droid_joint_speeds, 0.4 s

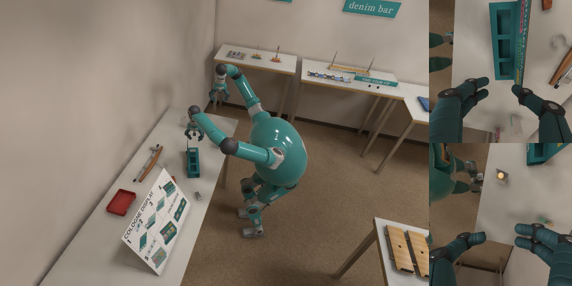R joints 161 86 -86 106 -47 115 -115, 361 -248 311, -1 0 -100, 100 -5 -1, 42, tips 0 -30 129, 12 29 130, -12 29 131. L joints 143 46 -87 74 -57 90 55, 534 9 199, -2 -16 -99, 100 -9 -1, 38, tips 0 28 145, 12 -27 146, -12 -28 147. Torso joints 375. Base. Camera 581 1285 1307, -10 -74 -67, -99 9 6

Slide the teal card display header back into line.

[0.00, 0.00, 0.00, 0.00, 0.00, 0.00, 0.00, 0.66, 0.000, 0.000, 0.000, 0.000, 0.000, 0.000, 0.000, 0.000, 0.000, 0.04, -0.30, -0.17, -0.65, -0.17, 0.33, -0.18, 0.74, 0.000, 0.000, 0.002, 0.000, 0.001, 0.002, 0.000, 0.004, 0.002, 0.000, 0.000, 0.000, 0.000]
